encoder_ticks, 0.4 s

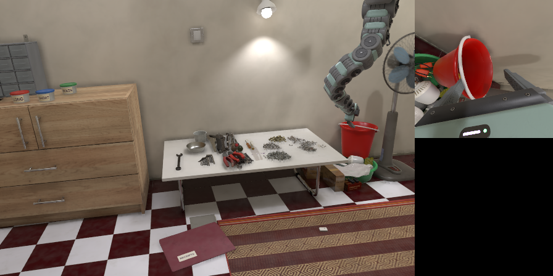R joints 44 -12 -24 24 -25 -1 69, 463 -147 403, 56 -61 -55, 37 -41 83, 108. Torso joints 25. Base. Camera -1467 1013 1065, 94 -7 -34, -10 -99 -6
2546,1917,1774,2319,1762,2038,2831,108,25,0,0,2048

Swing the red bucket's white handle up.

2519,1934,1696,2349,1635,1967,2801,54,24,0,0,2048
